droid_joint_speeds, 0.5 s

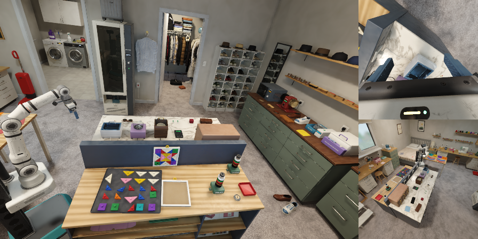R joints 0 -1 74 0 99 0, 460 3 457, 14 0 -99, 0 100 0, 110. Torso joints 359. Base. Camera 65 -1360 1255, 69 50 -53, 64 -76 13

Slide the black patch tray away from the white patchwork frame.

[0.00, 0.00, 0.00, 0.00, 0.00, 0.00, 0.00, 0.000, 0.041, 0.000, -0.010]
